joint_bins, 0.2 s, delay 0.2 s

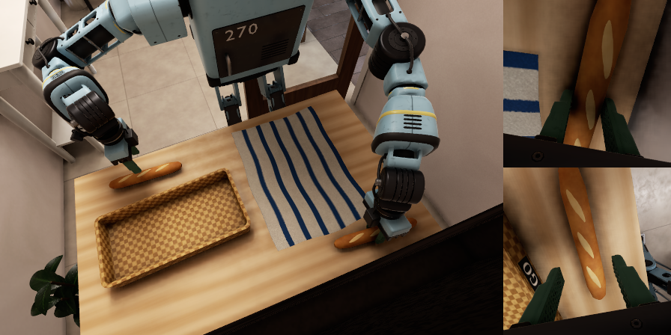R joints -15 65 31 132 71 -100 -62, 278 -448 103, 1 1 -100, -100 3 -1, 56. L joints 95 3 -98 33 -95 64 -61, 676 110 22, 20 -2 -98, 98 -6 20, 33. Torso joints 468. Base. Camera 769 -212 736, -48 10 -87, 32 95 -7

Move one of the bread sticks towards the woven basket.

128 128 128 128 128 128 128 130 138 138 128 150 128 136 139 67 128 128 128 128
